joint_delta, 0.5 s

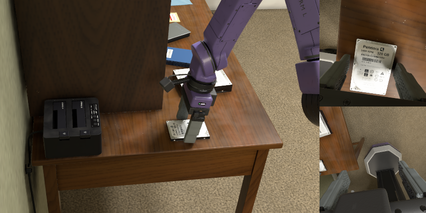R joints 132 1 71 73 101 108 -151, 459 69 306, 0 0 -100, 0 -100 0, 94. L joints 144 10 -22 125 -6 -18 -99, 370 420 18, 0 16 -99, 100 -1 0, 82. Torso joints 659. Camera -506 685 782, 77 -17 -61, -17 -98 6

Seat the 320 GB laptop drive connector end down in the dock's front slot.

R499500500500500500500500 L589770455390547290381500
